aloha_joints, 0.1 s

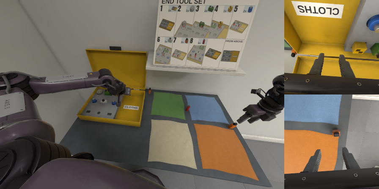R joints 114 39 -136 63 -71 29 -91, 589 -399 133, 0 0 -100, 38 -92 0, 50. L joints 97 71 -107 114 -54 -33 137, 556 332 117, 61 14 -78, -22 97 0, 35. Torso joints 654. Base. Head 22 45. Camera 131 31 608, 65 26 -71, 37 -93 0
[1.690, 1.242, -1.869, 1.995, -0.947, -0.579, 2.399, 0.32, 1.990, 0.687, -2.367, 1.104, -1.235, 0.513, -1.587, 0.45, 0.654, 0.000, 0.000, 0.000, 0.382, 0.784]

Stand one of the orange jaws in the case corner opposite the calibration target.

[1.669, 1.113, -1.864, 1.954, -0.944, -0.632, 2.474, 0.32, 1.990, 0.688, -2.367, 1.105, -1.235, 0.513, -1.587, 0.45, 0.654, 0.000, 0.000, 0.000, 0.382, 0.785]
